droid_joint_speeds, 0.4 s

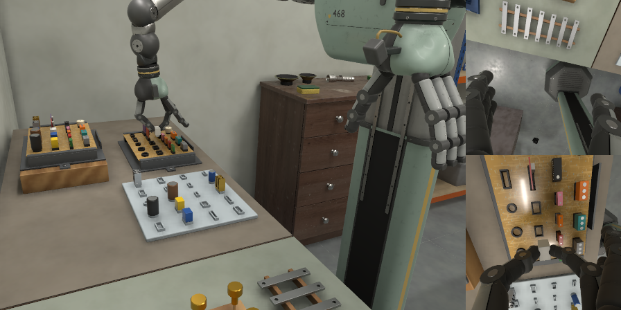R joints 100 64 -121 101 -71 3 -46, 452 -412 94, -9 1 -100, -98 15 9, 9, tips 0 -13 144, 23 82 143, 0 14 146, -23 84 143. L joints 140 59 -134 131 -76 18 -115, 399 312 273, 0 1 -100, 0 -100 -1, 126, tips 0 76 145, 23 -74 147, 0 -74 147, -23 -74 147. Torso joints 794. Base. Camera 860 598 433, -52 -77 -37, -84 55 3

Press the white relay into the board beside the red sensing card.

[-0.13, 0.10, -0.05, -0.27, 0.13, 0.00, -0.35, 1.00, 0.000, 0.000, 0.000, 0.000, -0.007, 0.002, 0.000, 0.000, 0.000, 0.000, 0.000, 0.000, -0.02, 0.00, -0.01, 0.00, 0.02, -0.03, 0.00, 0.00, 0.000, 0.000, 0.000, 0.000, 0.000, 0.000, 0.000, 0.000, 0.000, 0.000, 0.000, 0.000, 0.011, 0.000, 0.000, 0.000]
